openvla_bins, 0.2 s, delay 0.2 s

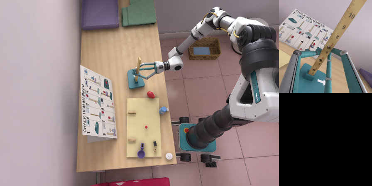R -39 -136 1303, -98 20 -5, -20 -90 40, 19, tips 0 -12 193, 6 -11 197, 23 3 191. Camera 2063, -2 -37 -93

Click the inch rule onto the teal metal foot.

128 128 127 128 128 128 107 128 128 128 128 128 128 128 128 128
